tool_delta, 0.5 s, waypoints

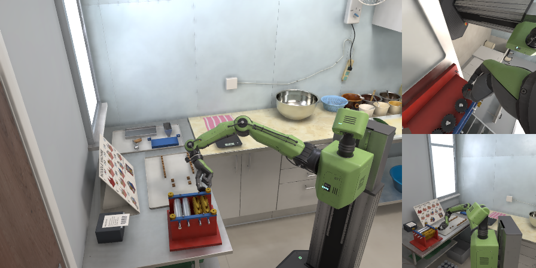R -32 1016 1269, -25 42 -87, 93 36 -9, 7, tips 16 37 124, 15 74 125, 7 45 63, -10 43 56. Base. Camera 1973, -2 49 87, 100 3 0

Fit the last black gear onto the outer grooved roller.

R493502512501501499493t500511496i501491499m500500500r500500500 B500500500
